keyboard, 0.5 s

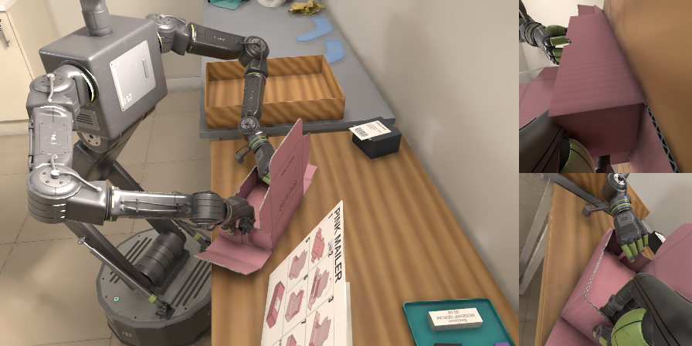R -90 810 783, 6 100 8, 45 -10 89, 0, tips 17 37 124, 21 49 125, 2 48 125, -12 47 120, -27 49 109. L 60 824 969, 78 51 -36, 31 18 93, 0, tips 15 -37 105, 19 -51 108, 6 -45 62, -10 -43 56, -22 -42 51. Base. Camera 1639, -2 62 78, 100 3 0

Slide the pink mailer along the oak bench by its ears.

R> z38 thumb -3 -44 8 index 2 37 5 middle 0 31 3 ring -2 34 2 little -1 27 0
